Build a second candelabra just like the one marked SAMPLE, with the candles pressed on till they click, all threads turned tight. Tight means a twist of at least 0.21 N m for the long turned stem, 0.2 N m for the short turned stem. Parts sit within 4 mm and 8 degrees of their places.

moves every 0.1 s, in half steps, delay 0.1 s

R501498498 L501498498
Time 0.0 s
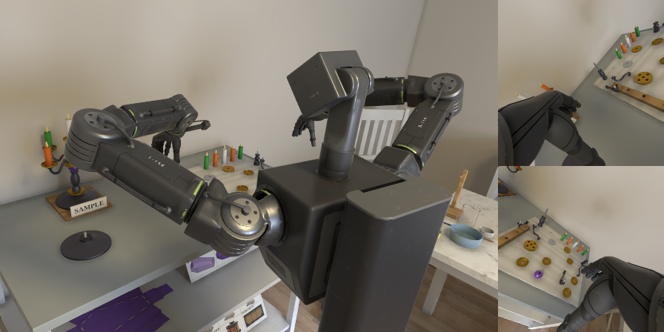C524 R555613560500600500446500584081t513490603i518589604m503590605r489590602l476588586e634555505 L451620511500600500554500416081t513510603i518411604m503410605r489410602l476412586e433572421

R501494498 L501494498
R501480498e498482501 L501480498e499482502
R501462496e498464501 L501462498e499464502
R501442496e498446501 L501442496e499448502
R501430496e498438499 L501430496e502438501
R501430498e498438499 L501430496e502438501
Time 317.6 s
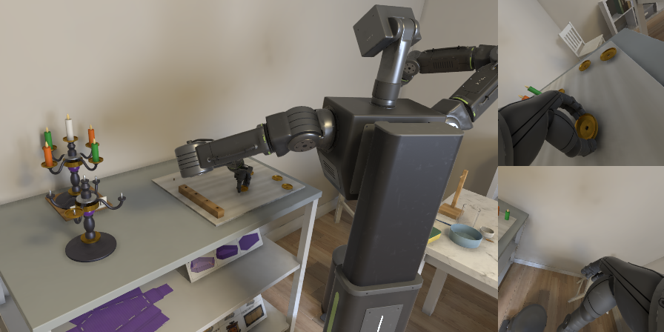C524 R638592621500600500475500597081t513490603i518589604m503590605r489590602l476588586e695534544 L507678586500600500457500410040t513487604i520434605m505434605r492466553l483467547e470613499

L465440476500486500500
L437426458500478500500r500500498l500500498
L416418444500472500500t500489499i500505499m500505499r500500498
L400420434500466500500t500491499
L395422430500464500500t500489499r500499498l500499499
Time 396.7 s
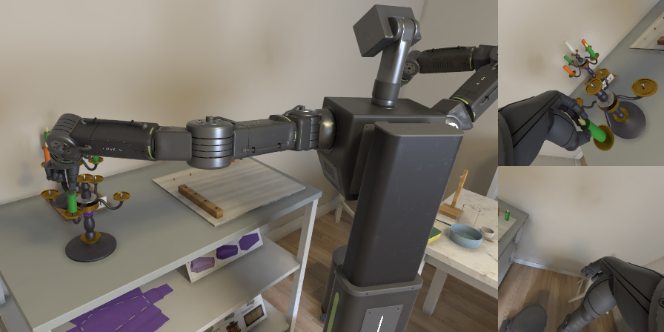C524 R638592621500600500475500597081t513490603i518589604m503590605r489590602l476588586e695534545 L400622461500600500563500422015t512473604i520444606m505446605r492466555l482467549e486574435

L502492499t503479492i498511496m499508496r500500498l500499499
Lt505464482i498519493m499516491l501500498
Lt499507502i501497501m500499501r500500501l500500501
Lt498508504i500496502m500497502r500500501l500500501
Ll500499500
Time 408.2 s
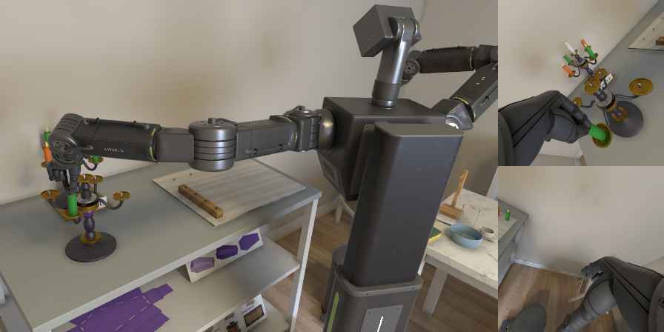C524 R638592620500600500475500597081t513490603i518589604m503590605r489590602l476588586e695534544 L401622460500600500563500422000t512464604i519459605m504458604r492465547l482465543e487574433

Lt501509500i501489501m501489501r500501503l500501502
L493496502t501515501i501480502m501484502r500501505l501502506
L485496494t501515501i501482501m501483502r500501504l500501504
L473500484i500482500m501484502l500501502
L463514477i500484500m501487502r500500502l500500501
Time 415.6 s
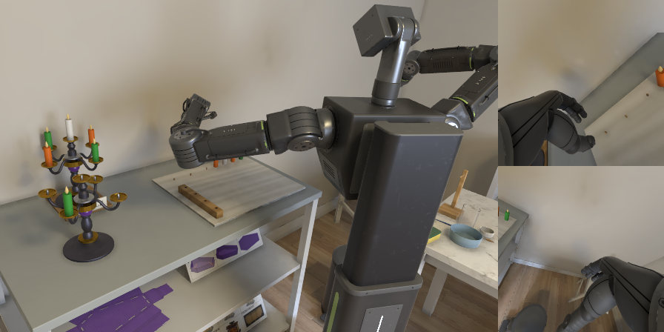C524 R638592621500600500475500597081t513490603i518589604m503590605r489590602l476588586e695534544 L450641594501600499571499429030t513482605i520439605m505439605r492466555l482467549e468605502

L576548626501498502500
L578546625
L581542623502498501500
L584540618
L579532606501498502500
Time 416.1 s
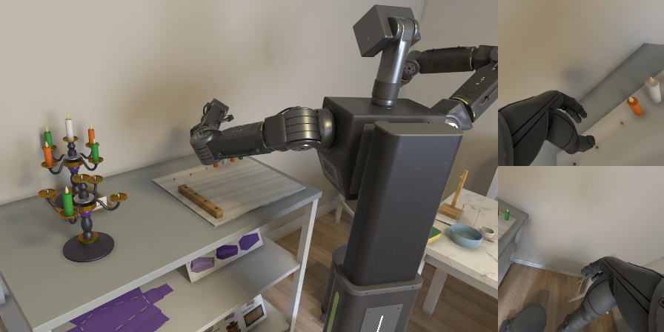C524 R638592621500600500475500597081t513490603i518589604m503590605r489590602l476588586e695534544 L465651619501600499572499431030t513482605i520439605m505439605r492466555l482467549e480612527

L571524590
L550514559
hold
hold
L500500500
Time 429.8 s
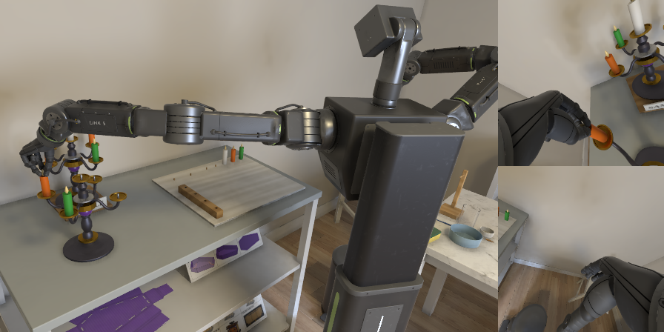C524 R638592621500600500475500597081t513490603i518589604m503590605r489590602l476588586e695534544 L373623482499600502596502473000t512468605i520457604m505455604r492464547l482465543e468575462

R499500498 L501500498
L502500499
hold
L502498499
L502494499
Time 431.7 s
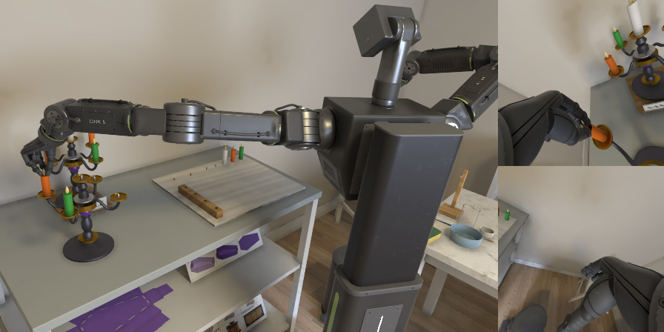C524 R638592621500600500475500597081t513490603i518589604m503590605r489590602l476588586e695534545 L374622482499600502596502473002t512469605i520456605m505453605r492464547l482465543e469573460

Lt500510500i501485500m500487500r500501504
Lt500510499i500487500r500501503l500502504
Lt500507500i499491501m500494501l500501503
Lt500503500i499497501r500502503l501502503
Ll501500504
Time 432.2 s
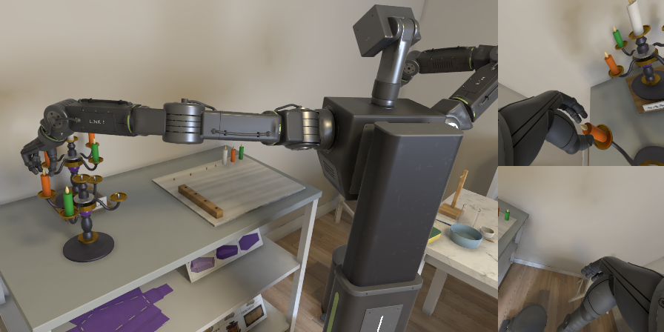C524 R638592621500600500475500597081t513490603i518589604m503590605r489590602l476588586e695534545 L374623482499600502596502473028t512481605i521440605m505440605r492466551l482467546e469573460

L503498495r500501503
L501498482
L502500463l500500501
L518510441498502499500r500499501
L536524429496502499500
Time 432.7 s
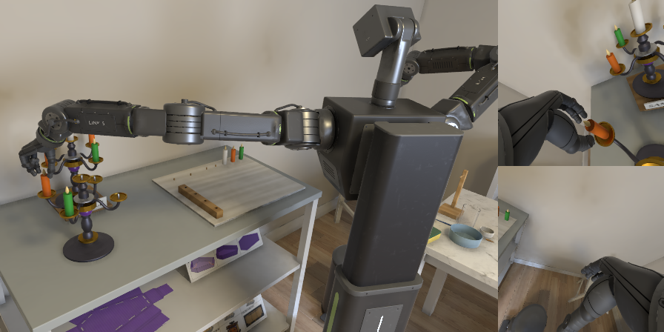C524 R638592621500600500475500597081t513490603i518589604m503590605r489590602l476588586e695534545 L374623479499600502596502473028t512481605i520440606m505440606r492467554l482467550e469574459

L538546442
L528562464498502499500r500500501
L514568485
L505564497
L502548501
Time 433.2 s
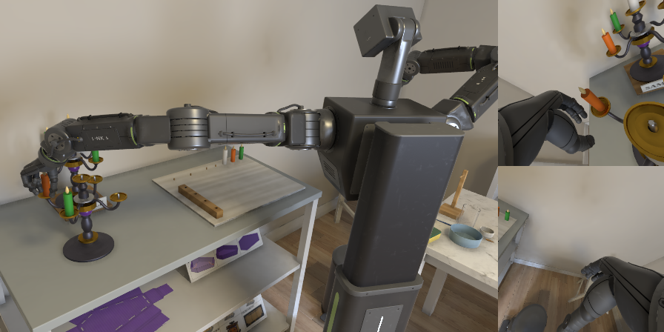C524 R638592620500600500475500597081t513490603i518589604m503590605r489590602l476588586e695534545 L378631471499600500596501472028t512481605i520440606m505440606r492466555l482467550e473574452

L502532499
L502516501
L503506503
L502500507
L502498507
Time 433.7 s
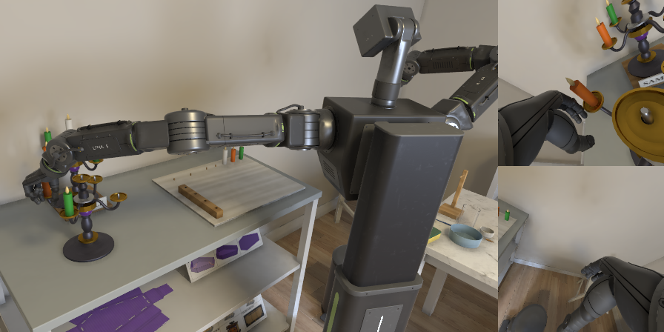C524 R638592621500600500475500597081t513490603i518589604m503590605r489590602l476588586e695534545 L378638471499600500596501472028t512481605i520440606m505440606r492466556l482467550e472577453

L502498507
L502498507
hold
L501496504
L501498504
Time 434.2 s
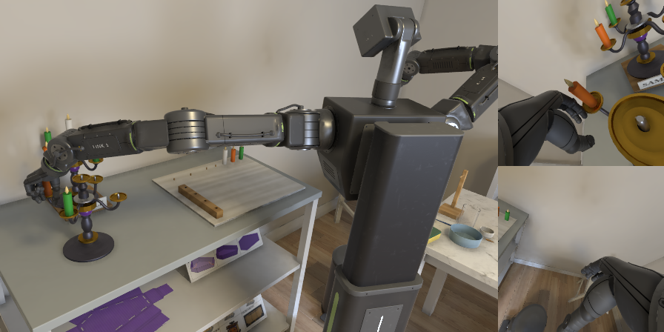C524 R638592621500600500475500597081t513490603i518589604m503590605r489590602l476588586e695534545 L378638473499600500596501472028t512481605i520441606m505440606r492466556l482467550e472576454

hold
hold
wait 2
L504494493
L504490486
L504484486
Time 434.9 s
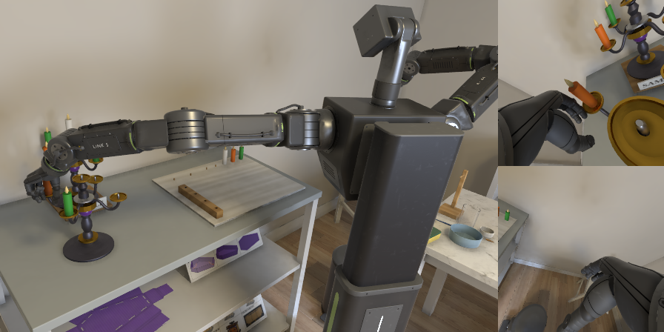C524 R638592621500600500475500597081t513490603i518589604m503590605r489590602l476588586e695534545 L378638473499600500596501472028t512481605i520441606m505440606r492466556l482467550e472576454

L507476489t500501500i500499500m500499500
L516446496500502500500
L531416502
L551394518500504500500
L571390536500506500500
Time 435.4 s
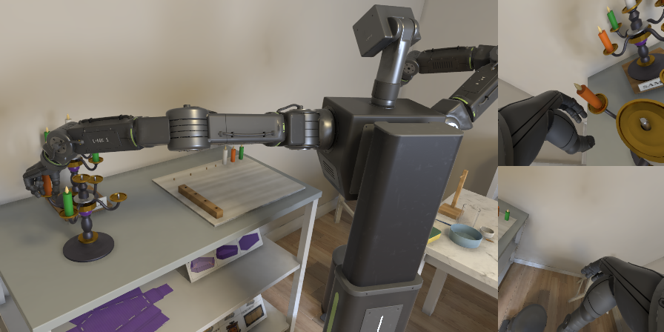C524 R638592621500600500475500597081t513490603i518589604m503590605r489590602l476588586e695534545 L380632472499600500596501471030t512482605i520440606m505439606r492466556l482467550e474573451

L590404559e555408457
L601426579500506500500e556406470
L607450593500508500500
L611472605502508499500
L609488610502508499500
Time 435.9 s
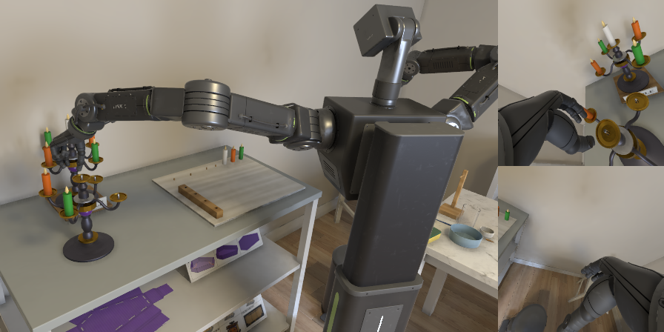C524 R638592621500600500475500597081t513490603i518589604m503590605r489590602l476588586e695534545 L395615482499600499595501468030t512482605i520440606m505439606r492466556l482467550e484556443

L608500612502508499500
L606510614502508499500
L604518615502508499500
L599524618502508499500
L596530619501508498500
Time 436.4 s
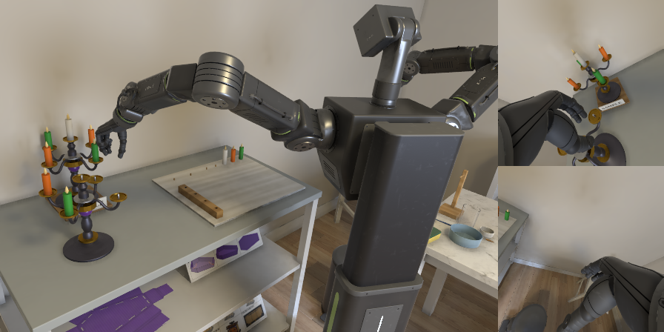C524 R638592621500600500475500597081t513490603i518589604m503590605r489590602l476588586e695534545 L415614504498600499593501463030t512482605i520440606m505439606r492466556l482467550e488544446

L592532620501508498500
L588536619501508498500
L585538621502508499500
L581540621502508499500
L579540623502508501500
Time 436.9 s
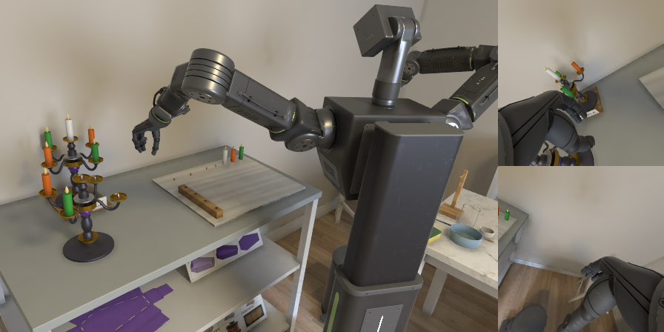C524 R638592621500600500475500597081t513490603i518589604m503590605r489590602l476588586e695534545 L433621528499600499591500459030t512482605i520440606m505439606r492466556l482467550e481546454

L574542624502508501500
L570544625502508501500
L567546626502508499500
L561548628502506499500
L555548627502506499500
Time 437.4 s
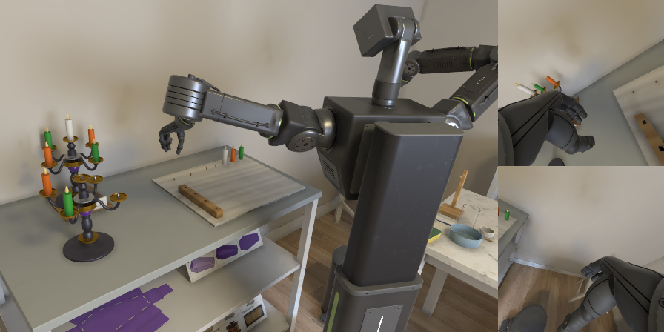C524 R638592621500600500475500597081t513490603i518589604m503590605r489590602l476588586e695534544 L447629552499600499589501454030t512482605i520440606m505439606r492466556l482467550e468564468

L545546616e482658603
L540540606502504501500e495604602
L534534603501506502500e501556604
L530534612e508542616
L521538620499506502500e515538620
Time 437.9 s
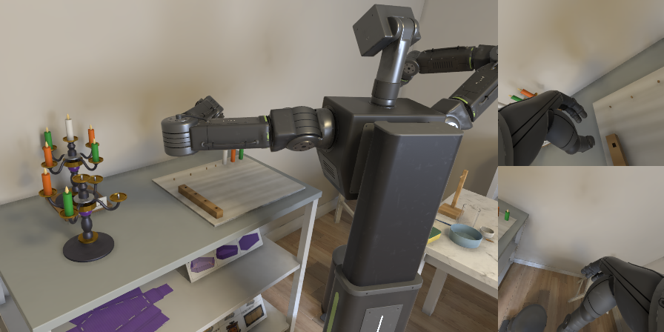C524 R638592621500600500475500597081t513490603i518589604m503590605r489590602l476588586e695534544 L456638575500600500587500451030t512482605i520440606m505439606r492466556l482467550e463592488

L513536622500506500500e520526617
L504532607e522514603
L501520573502504501500
L500510539
L499504512
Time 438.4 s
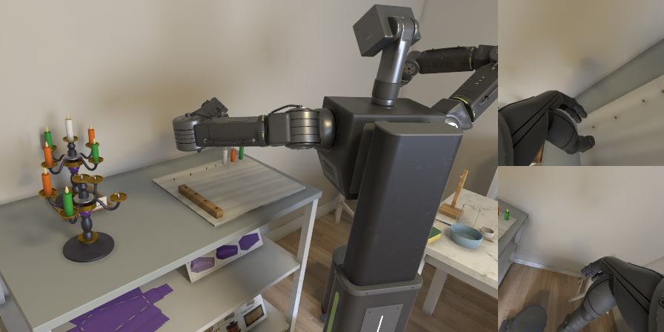C524 R638592621500600500475500597081t513490603i518589604m503590605r489590602l476588586e695534544 L458645597500600499585500448030t512482605i520440606m505439606r492466556l482467550e467596509

hold
hold
hold
hold
hold
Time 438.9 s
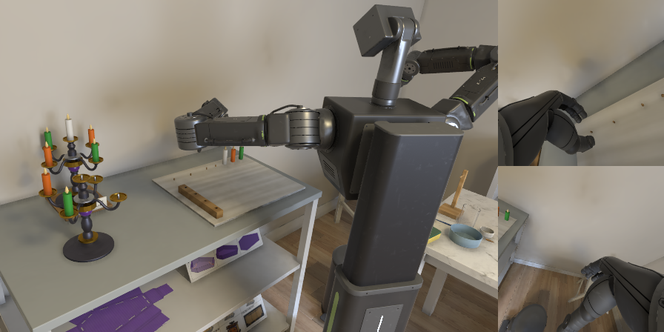C524 R638592621500600500475500597081t513490603i518589604m503590605r489590602l476588586e695534544 L458646599500600500585500448030t512482605i520440606m505439606r492466556l482467550e467597510

B503496500
B509486501
B517474501
B522466502
B522468501
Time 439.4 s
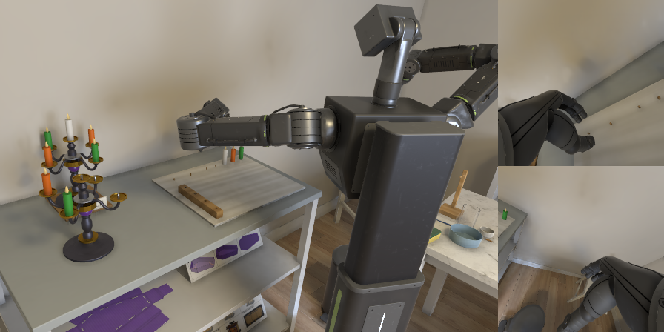C524 R639591623501600500475500597081t513490603i518589604m503590605r489590602l476588586e699534549 L460646600500600501585500448030t512482605i520440606m505439606r492466556l482467550e471597515

B515478501
hold
hold
hold
hold
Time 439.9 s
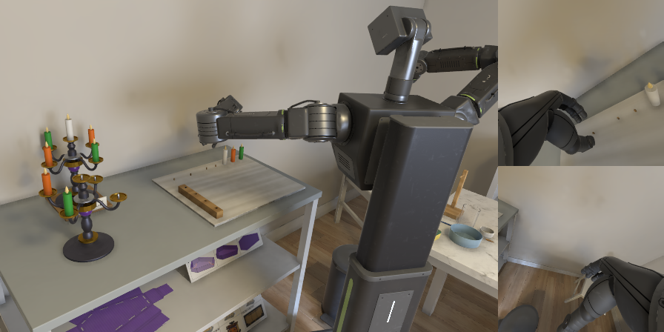C524 R650593635500600500475500597081t513490603i518589604m503590605r489590602l476588586e707534557 L470645611499600500585501448030t512482605i520440606m505439606r492466556l482467550e479596522

hold
hold
hold
hold
hold
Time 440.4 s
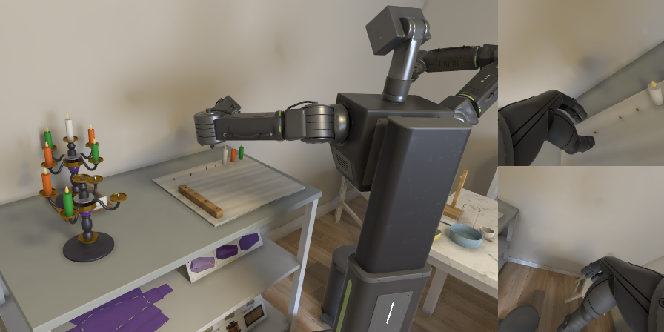C524 R649593635500600499475501597081t513490603i518589604m503590605r489590602l476588586e707534558 L470646611499600500585500448030t512482605i520440606m505439606r492466556l482467550e479597523

hold
hold
hold
hold
L508490508500504500500
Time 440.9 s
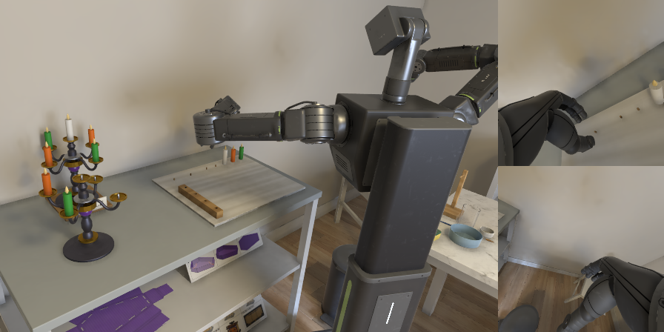C524 R649592634500600500475500597081t513490603i518589604m503590605r489590602l476588586e707534558 L469646611500600500585500448030t512482605i520440606m505439606r492466556l482467550e479597523

L517484523500508500500
L533488553500516500500
L549498578500522500500
L563510598500530500500
L567518605500534500500
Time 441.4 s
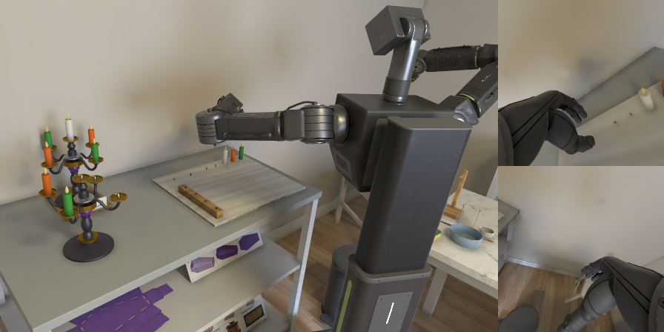C524 R649592634500600500475500597081t513490603i518589604m503590605r489590602l476588586e707534558 L473644617500600500582500442030t512482605i520440606m505439606r492466556l482467550e481597528

L568526608502536501500
L568532608502538501500
L569536606502538501500
L567538603502536501500
L560538593502530501500
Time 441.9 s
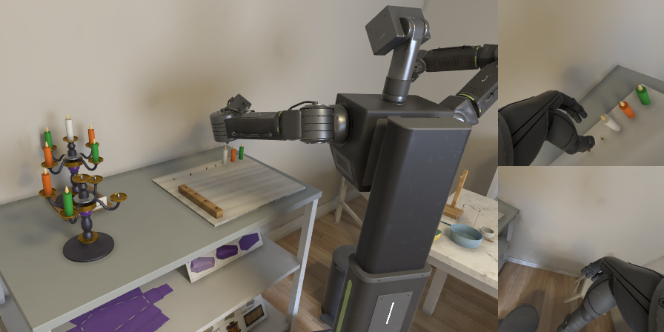C524 R649592634500600500475500597081t513490603i518589604m503590605r489590602l476588586e707534557 L485649636500600499568500427030t512482605i520440606m505439606r492466556l482467550e491602545

L551534578502524501500
L534524551
L518512526502508501500
hold
hold
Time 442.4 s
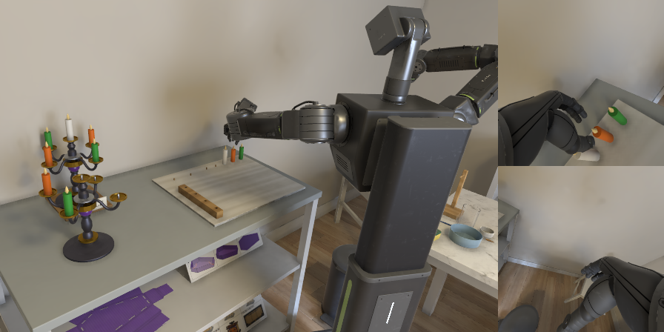C524 R649592634500600500475500597081t513490603i518589604m503590605r489590602l476588586e707534557 L495655653500600499554500416030t512482605i520440606m505439606r492466556l482467550e502604557

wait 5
L499500496
hold
hold
hold
L499510496
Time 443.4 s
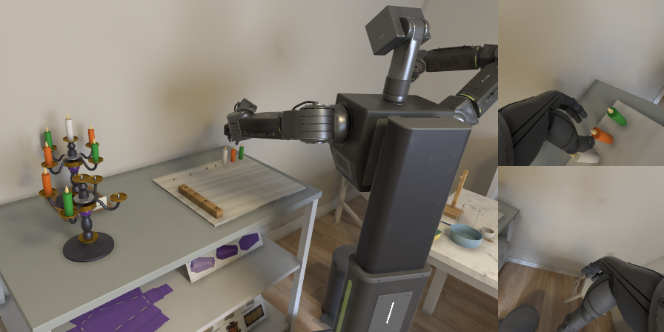C524 R649592634500600500475500597081t513490603i518589604m503590605r489590602l476588586e707534557 L495656653500600500553500415030t512482605i520440606m505439606r492466556l482467550e503604557

L499526496e507504504
L499556496
L501576498t500496500i500504500m500504500
L501566496t500494500i500506500m500506500
L501542498t500494500i500506500m500506500
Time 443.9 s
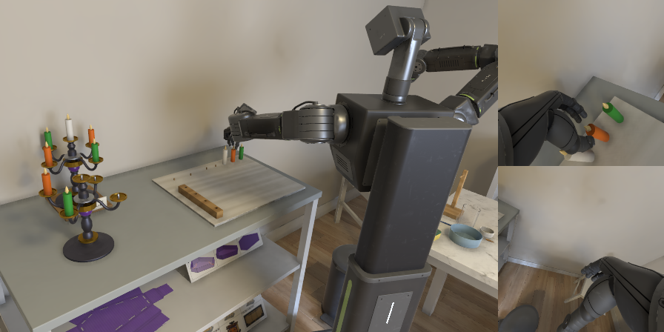C524 R649592634500600500475500597081t513490603i518589604m503590605r489590602l476588586e707534557 L495663653500600500553500415029t512481605i520440606m505440606r492466556l482467550e504606558

Lt500495500i500506500m500506500
Lt500495500i500506500m500506500
L499500496t500497500i500506500m500506500
Lt501496499i499503499m500502499
Lt501488496i499505498m500504497r500500498l500500499
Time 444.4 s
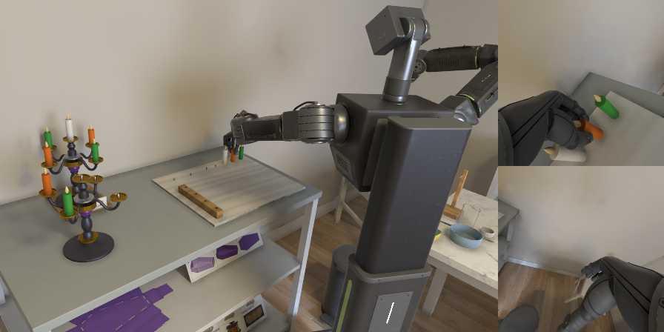C524 R649592634500600500475500597081t513490603i518589604m503590605r489590602l476588586e707534557 L495668653500600500553500415015t512476605i520448606m505448606r492466556l482467550e506608558

Lt502481494i498507497m500507496l500500498
Lt502480493i498509497m499509496r500500497l501500498
L501496498i498510496l501500498
L501480498r500500498l501500498
L501456496m500509496r500500498l500500498
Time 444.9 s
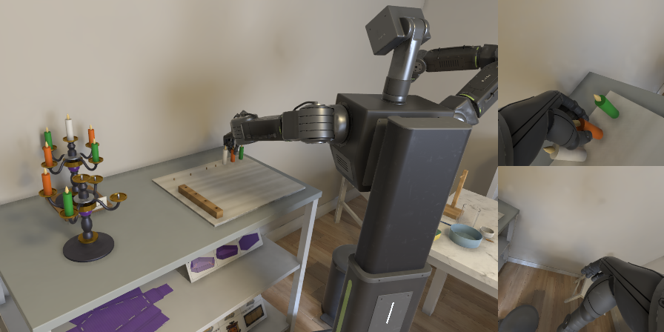C524 R649592634500600500475500597081t513490603i518589604m503590605r489590602l476588586e707534557 L495668653500600500553500415013t512474604i520449606m505449605r492466553l483467548e506608558

L502426486
L502402469r500500498l500500498
L496392445
L488390420r500500498l500499498e419456431
L480398397
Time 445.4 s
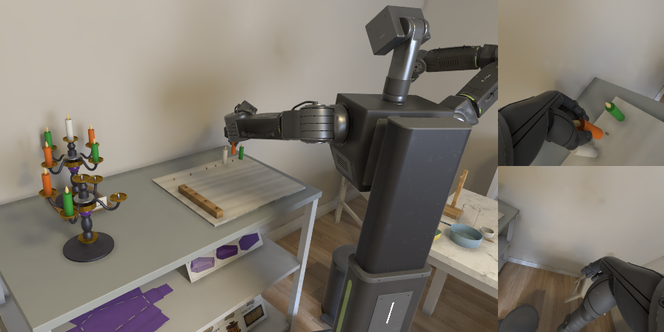C524 R649592634500600500475500597081t513490603i518589604m503590605r489590602l476588586e707534557 L495655650499600500553501415012t512474604i520449605m505449605r492467550l482467545e499604554

L474410381
L469426369r499499499l500499499
L464436364497502497500
L461446361
L458452358
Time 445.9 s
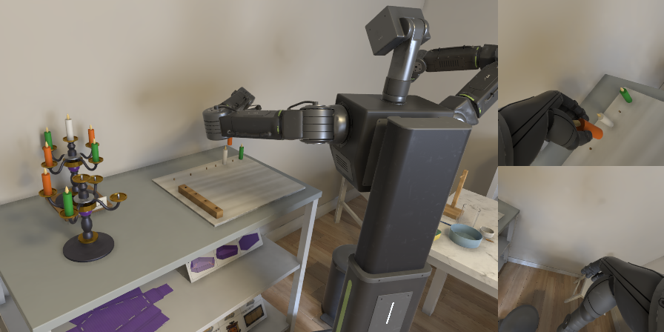C524 R649592634500600500475500597081t513490603i518589604m503590605r489590602l476588586e707534557 L490638628499600501553501415012t512474604i520449605m505449605r492466548l482465543e483597534

L456460357r500499499
L454466357
L452470356
L450474356
L447476357
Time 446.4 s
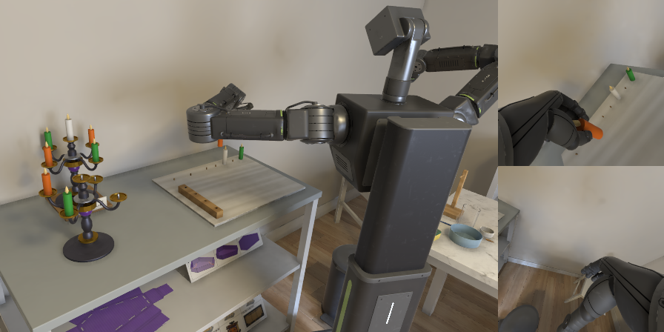C524 R649592634500600500475500597081t513490603i518589604m503590605r489590602l476588586e707534557 L482631604500600500553500415012t512474604i520449605m505449605r491465547l482465543e475589507

L447480357
L445484359
L443488358e542438368
L438490361498500499500
L436492362
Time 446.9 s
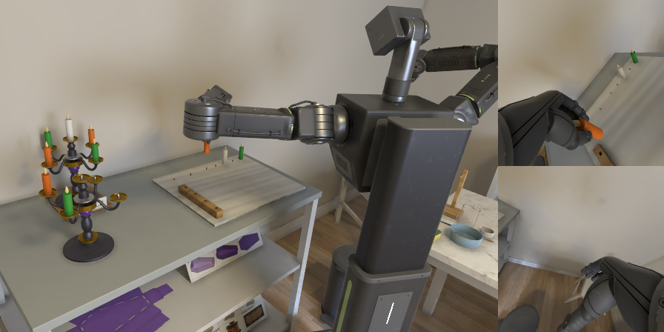C524 R649592634500600500475500597081t513490603i518589604m503590605r489590602l476588586e707534558 L472627577500600500552500415012t512474604i520449605m505449605r492465547l482465543e478576479

L433496364
L429498365498500499500
L426502368e558472423
L422504373
L422508390
